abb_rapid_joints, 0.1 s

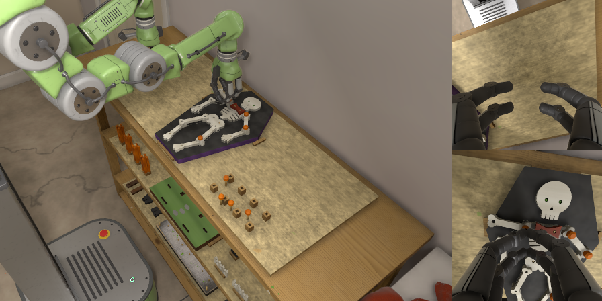R joints -10 19 51 24 142 115 -126, 605 -100 75, 0 0 -100, 14 -99 0, 0, tips 19 -6 147, 18 6 147, -18 6 146, -18 -6 146. L joints -5 -10 51 74 116 152 13, 484 162 101, 0 0 -100, 32 95 0, 39, tips 19 27 131, 18 -28 131, -18 -28 131, -18 28 131. Torso joints 792. Base. Camera -20 -911 893, 42 55 -72, 80 -60 2
T_ROB_R: MoveAbsJ [-10.5,18.6,50.9,24.3,142.2,114.7,-125.8], vmax, fine, tool0;
T_ROB_R: g_MoveTo 0.0;
T_ROB_R: Set_thumb [18.6,-5.8,146.5];
T_ROB_R: Set_index [18.4,5.6,147.1];
T_ROB_R: Set_middle [-18.4,5.6,146.3];
T_ROB_R: Set_ring [-18.4,-6.1,146.4];
T_ROB_L: MoveAbsJ [-5.3,-9.9,51.0,73.5,116.5,151.8,13.0], vmax, fine, tool0;
T_ROB_L: g_MoveTo 39.3;
T_ROB_L: Set_thumb [18.5,27.3,131.0];
T_ROB_L: Set_index [18.4,-28.0,131.0];
T_ROB_L: Set_middle [-18.4,-28.2,131.2];
T_ROB_L: Set_ring [-18.4,28.0,131.3];
Set_torso [791.8];
Set_base [0.0,0.0,0.0];

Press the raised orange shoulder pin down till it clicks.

T_ROB_R: MoveAbsJ [-8.7,12.9,56.2,27.6,139.9,118.8,-119.8], vmax, fine, tool0;
T_ROB_R: Set_thumb [18.7,1.2,143.5];
T_ROB_R: Set_index [18.4,-5.4,142.3];
T_ROB_R: Set_middle [-18.4,-2.6,142.4];
T_ROB_R: Set_ring [-18.4,2.9,142.4];
T_ROB_L: MoveAbsJ [-9.3,-4.4,47.9,69.9,119.9,147.9,9.0], vmax, fine, tool0;
T_ROB_L: g_MoveTo 24.8;
T_ROB_L: Set_thumb [18.5,21.6,130.3];
T_ROB_L: Set_index [18.4,-19.1,130.3];
T_ROB_L: Set_middle [-18.4,-20.2,130.5];
T_ROB_L: Set_ring [-18.4,20.1,130.6];
Set_base [-0.1,0.0,0.0];
